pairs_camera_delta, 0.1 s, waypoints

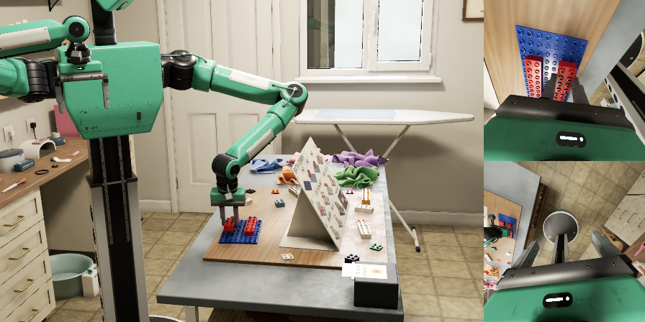R -435 -151 1538, 3 96 27, -92 13 -36, 110. L -40 204 1873, 5 90 44, -99 0 12, 31. Base. Camera 1604, -3 -96 -27

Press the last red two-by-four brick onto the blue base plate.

R: position x=+1 y=+0 z=+0 rotation rx=+0.0 ry=+0.0 rz=+0.0 | L: position x=+1 y=+7 z=+5 rotation rx=-0.3 ry=+0.1 rz=+0.0 grip=-10 | base forward=+0 left=+0 turn_left=-0.1
